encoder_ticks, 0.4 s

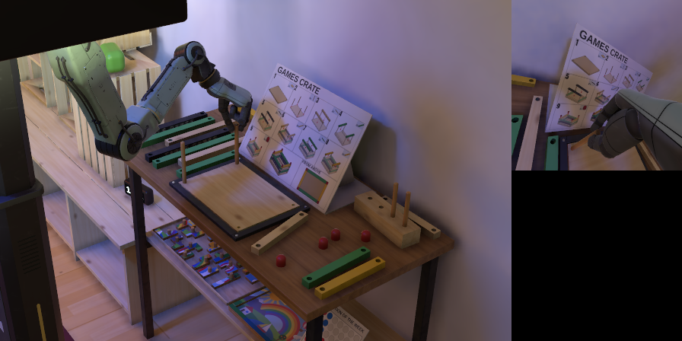R joints -23 16 98 -33 -94 54, 628 121 142, 1 0 -100, 77 -63 1, 0, tips 19 43 149, 24 70 151, 8 54 76, -14 52 67. Torso joints 745. Base. Camera -605 -1615 1289, 51 68 -52, 80 -60 0
1789,2232,3167,1678,979,2659,0,19,43,149,24,70,151,8,54,76,-14,52,67,745,0,0,2048

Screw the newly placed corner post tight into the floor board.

1789,2232,3168,1677,978,2659,8,18,37,148,23,76,150,8,54,79,-14,51,70,745,0,0,2048
